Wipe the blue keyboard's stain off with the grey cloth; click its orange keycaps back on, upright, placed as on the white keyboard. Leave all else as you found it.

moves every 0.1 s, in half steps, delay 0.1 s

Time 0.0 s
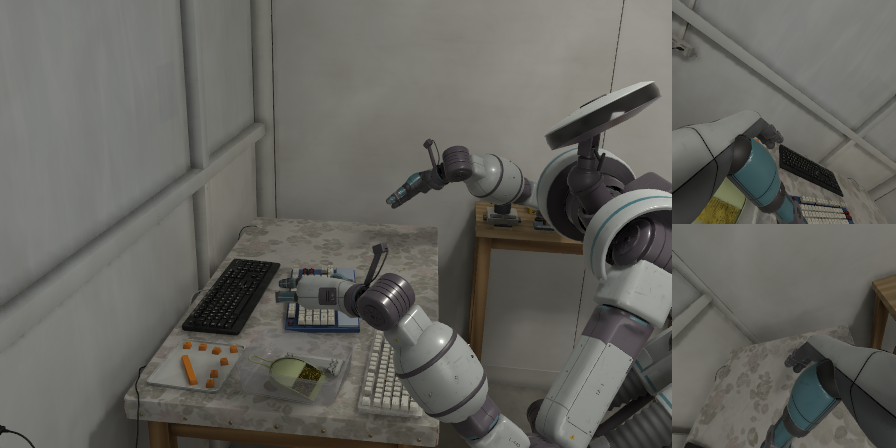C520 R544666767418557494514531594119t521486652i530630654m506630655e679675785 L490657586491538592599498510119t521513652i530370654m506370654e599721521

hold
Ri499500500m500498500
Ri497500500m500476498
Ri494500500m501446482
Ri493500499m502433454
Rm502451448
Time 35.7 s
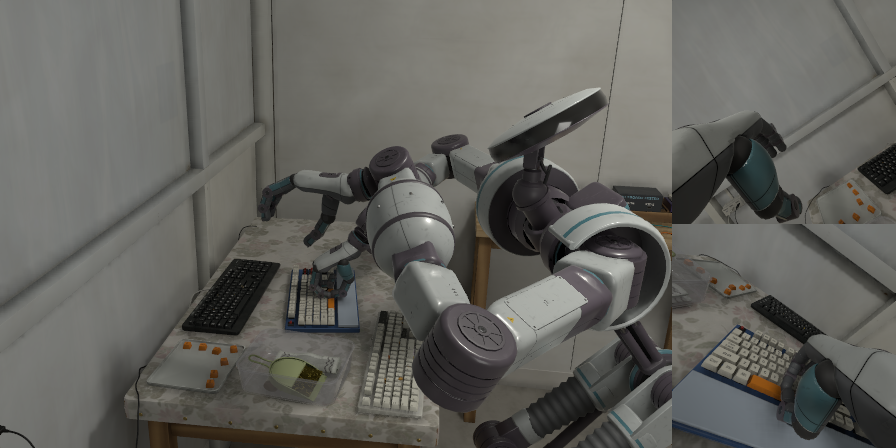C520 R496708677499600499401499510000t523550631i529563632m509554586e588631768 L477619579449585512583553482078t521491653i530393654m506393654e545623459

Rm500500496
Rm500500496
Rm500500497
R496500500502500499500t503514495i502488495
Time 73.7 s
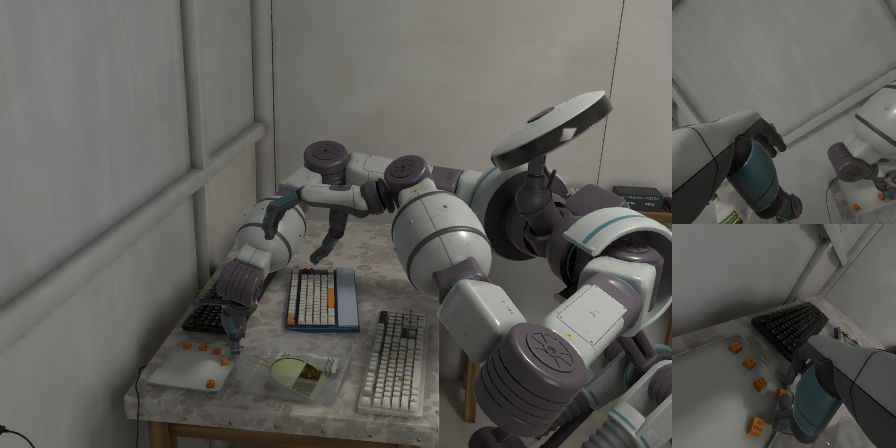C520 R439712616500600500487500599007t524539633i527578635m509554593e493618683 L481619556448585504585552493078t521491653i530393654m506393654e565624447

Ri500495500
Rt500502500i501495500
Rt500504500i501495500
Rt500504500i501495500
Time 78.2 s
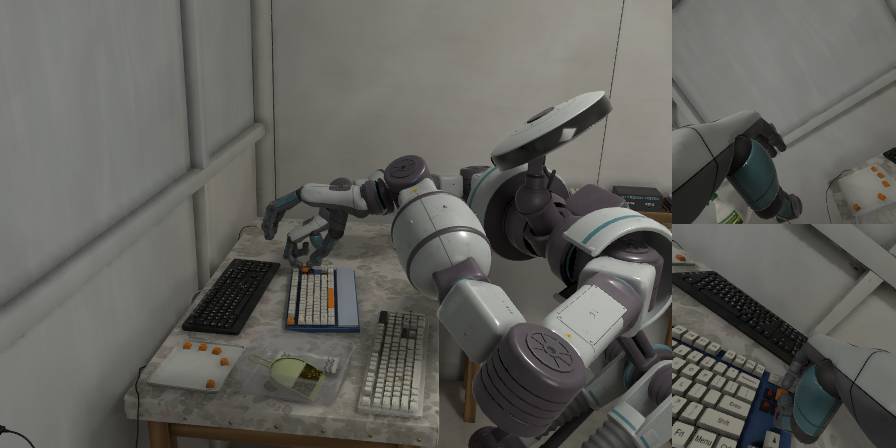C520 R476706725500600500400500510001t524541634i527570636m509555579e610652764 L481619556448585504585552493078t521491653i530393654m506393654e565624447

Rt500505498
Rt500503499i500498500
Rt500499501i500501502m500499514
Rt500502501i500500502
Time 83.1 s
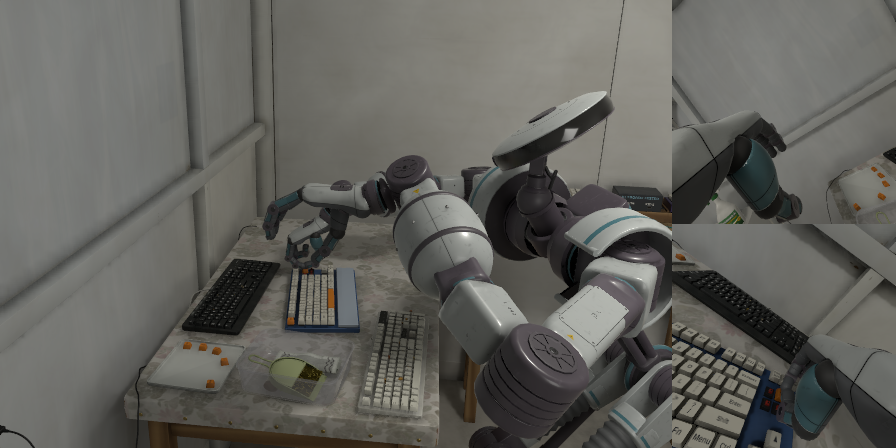C520 R476707726499600499400499510000t523549631i529562633m509556579e610653764 L482619556448585504585553493078t521491653i530393654m506393654e565624447

R492482471502490506500t502506497i500498498m500499504
R482466434503480514500t501492502i498512501m500498509
R475456402505470522500t501485502i497518502m500500510
R470454378504464526500m500500509e462484502
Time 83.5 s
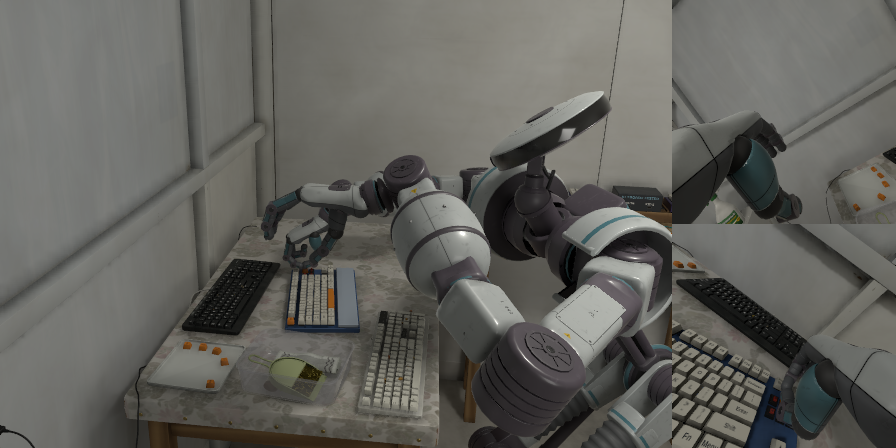C520 R474705720495600500400495503000t524549631i528565633m509555583e609654764 L481619556448585504585552493078t521491653i530393654m506393654e565624447

R467466371507460527500i499510501m499500506
R466478369508460525500t500497500
R464482368510460524500i500502500m500500502
R463486366510460520500
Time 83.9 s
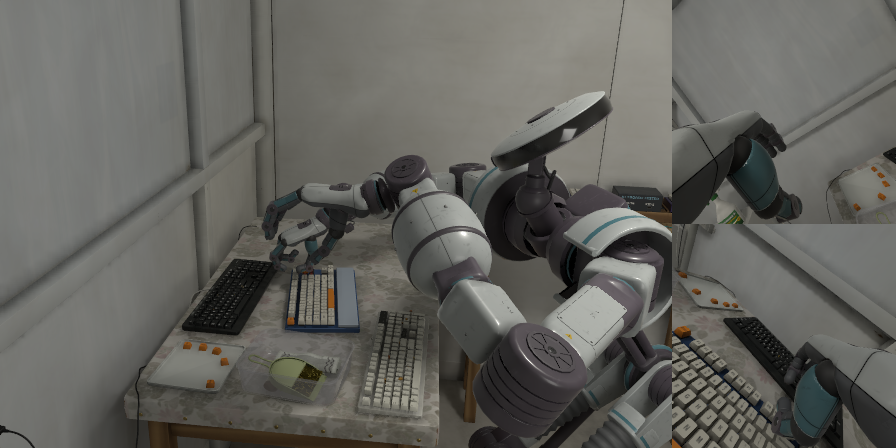C520 R466697695477597502405478476013t524535634i526582635m508554592e600650764 L481619556448585504585552493078t521491653i530393654m506393654e565624447

R463488366511458517500
R463492366512458513500
R461496367513460510500
R458498366513460506500
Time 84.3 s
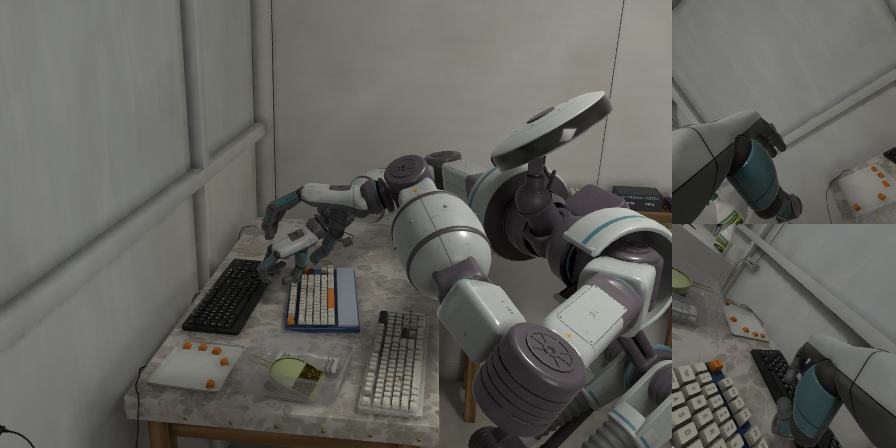C520 R458694669465594502419471449014t524534634i526582635m509555593e579640763 L481619556448585504585552493078t521491653i530393654m506393654e565624447

R458500366513460501500
R457502367514460497500e354412428
R457504368514462492500e355414410
R458506370513462488500e364422400
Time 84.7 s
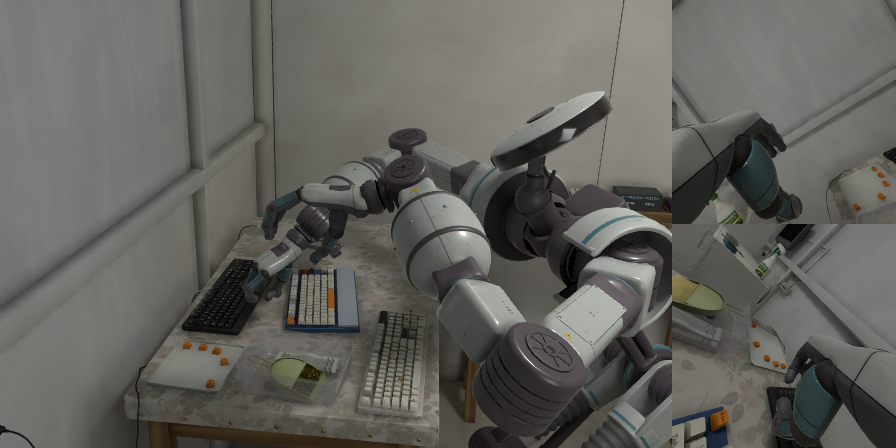C520 R450694642464593502436476427014t524534634i526582635m509555593e550622752 L481619556448585504585552493078t521491653i530393654m506393654e565624447

R457506373511462485500e375434393
R457512377510462481500e383460388
R456512380509464479500e391484385
R456518380506464478500e399506384
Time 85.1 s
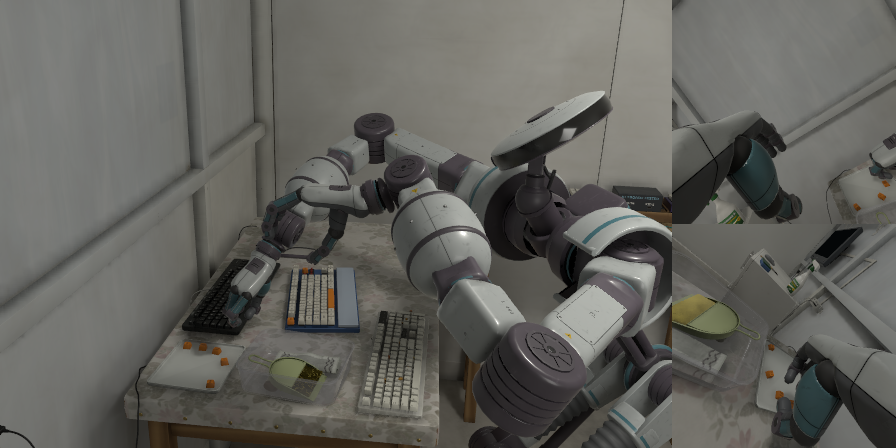C520 R442696616473596502456489411014t524534634i526582635m509555593e524609730 L481619556448585504585553493078t521491653i530393654m506393654e565624447

R457522377505462476500e403528378
R460534380503462475500
R462544384500464474500
R470550411498472479500
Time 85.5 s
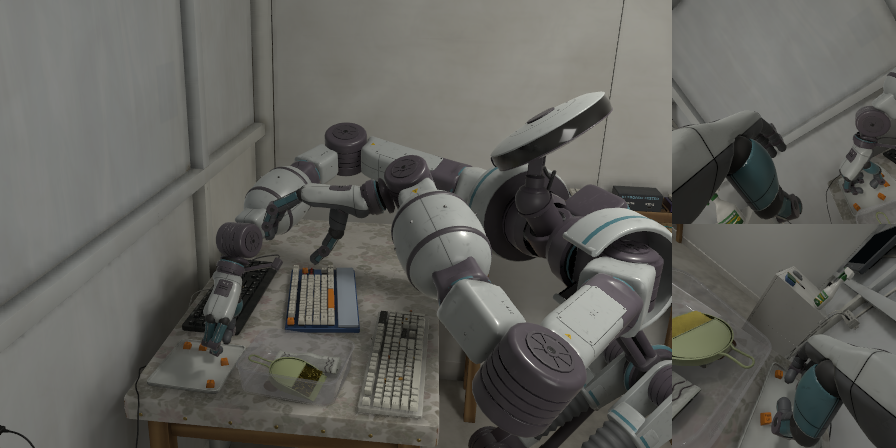C520 R434700592489599501480499402014t524534634i526582635m509555593e504613705 L481619556448585504585552493078t521491653i530393654m506393654e565624447

R481550443499482487500e463544424
R491534478498492496500e482522462
R498514494
hold
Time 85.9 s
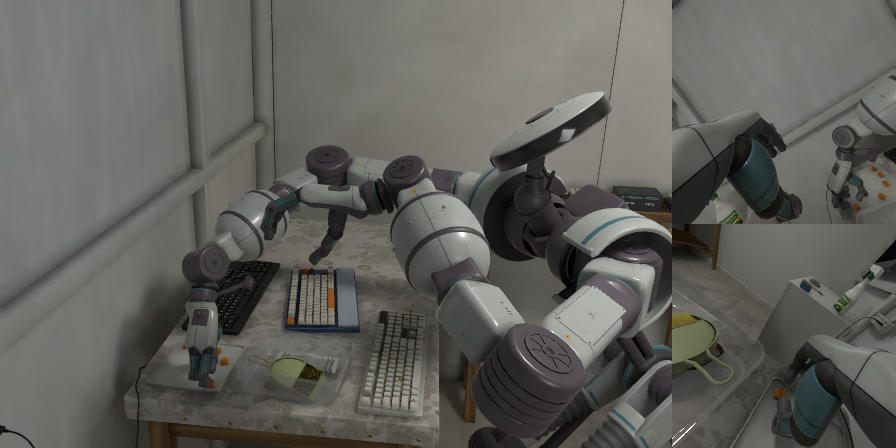C520 R430710578500600500494500400014t524534634i526582635m509555593e495623689 L481619556448585504585552493078t521491653i530393654m506393654e565624447

R503500501500500500500
R500502500
hold
Rt500502500i500498500
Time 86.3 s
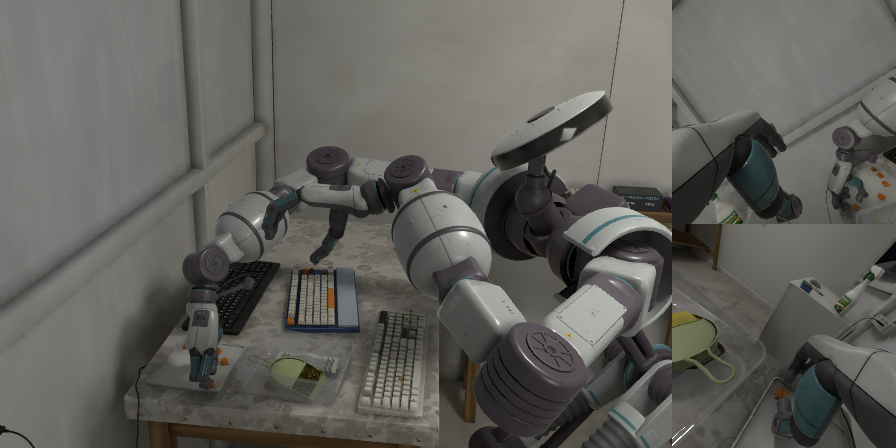C520 R430710578500600500494500400014t524534634i526582635m509555593e495623689 L481619556448585504585552493078t521491653i530393654m506393654e565624447

R499506498t500505500i500495500
R498512494
Ri501495500
Ri501495500
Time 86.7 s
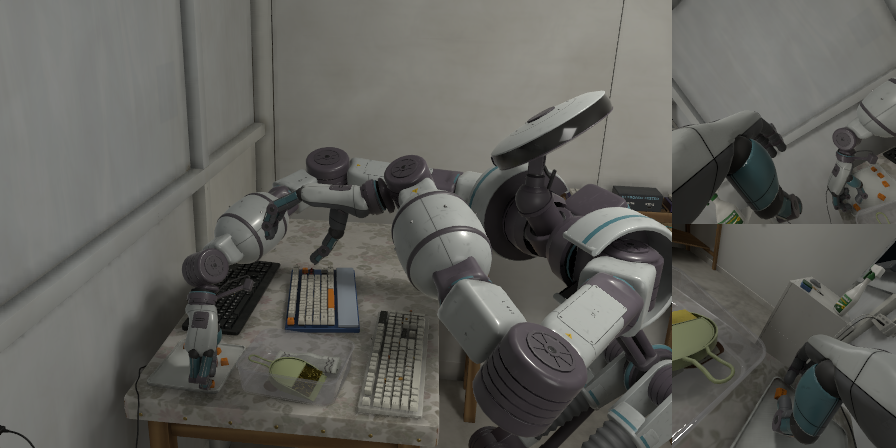C520 R430711578500600500494500400008t524538634i526579635m509555593e494624688 L481619556448585504585553493078t521491653i530393654m506393654e565624447

Ri501495500
Rt500502500i500495500
Rt500504500i500495500
Rt500504500i500495500
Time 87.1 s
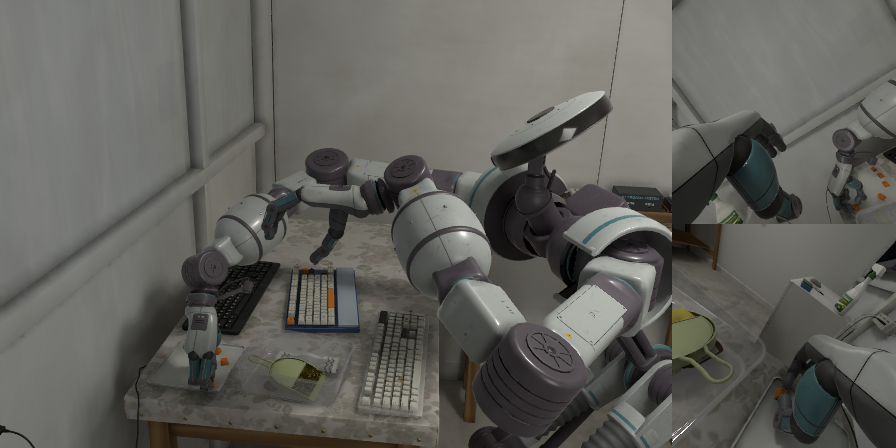C520 R430712578500600500494500400004t524540634i527573635m509555593e494624688 L481619556448585504585553493078t521491653i530393654m506393654e565624447

Rt500504500i501495500
Rt500501499i500498499m500500499
Rt501504497i501497497m500500496
Ri501497497
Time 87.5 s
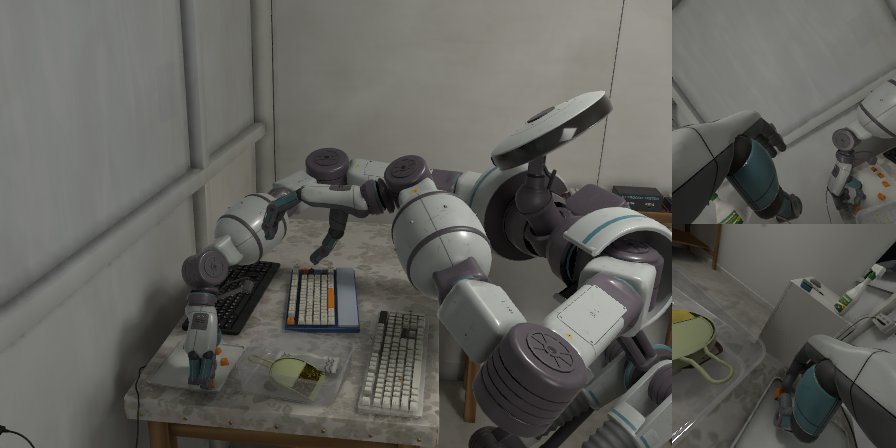C520 R430711578500600500494500400001t524541634i527570636m509555593e494624688 L481619556448585504585553493078t521491653i530393654m506393654e565624447

Rt501506497i501495497m500500496
Rm500500496
Rm500500496
Ri501495498m500500496
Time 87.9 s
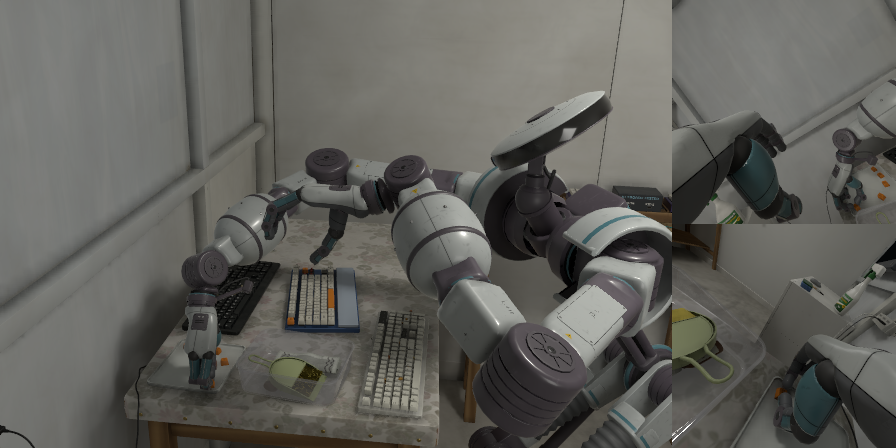C520 R429712578500600500494500400001t524541633i527570635m509555587e494624688 L481619556448585504585552493078t521491653i530393654m506393654e565624447

R502496504
R505476513500502504500m500500496
R513456532501502508500
R526442565500500515500m500500496
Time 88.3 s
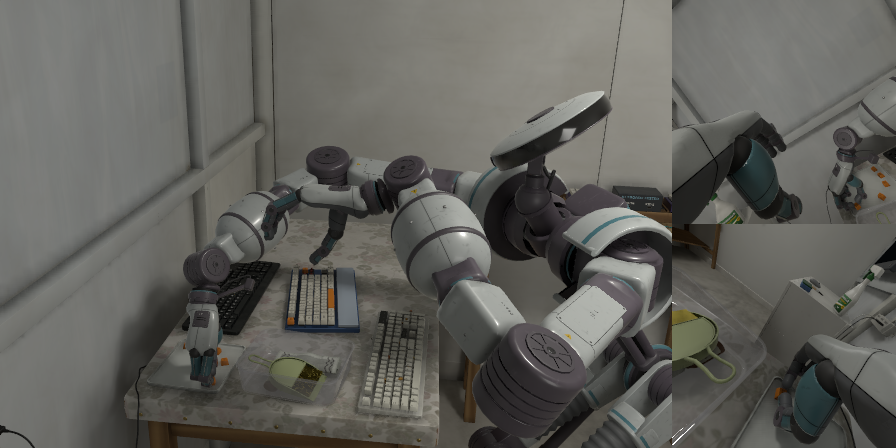C520 R430709579498600500493500400001t524541633i527570636m509555583e495623689 L481619556448585504585552493078t521491653i530393654m506393654e565624447

R540446598500500522500
R546456619500500526500m500501497
R549464625500500526500
R547474628501500523500
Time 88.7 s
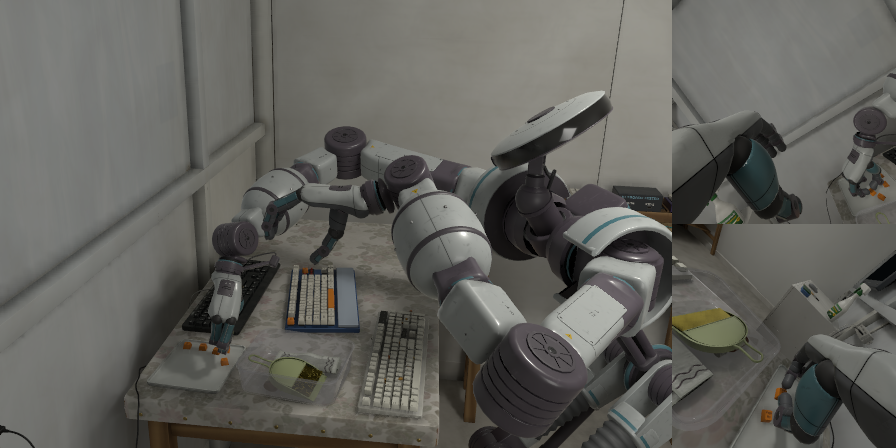C520 R437699599482598500493499400001t524541633i527570636m509556579e506614709 L481619556448585505585553493078t521491653i530393654m506393654e565624447

R547480628502502521500
R548484629500502517500
R546488630500500515500
R544490631501500513500
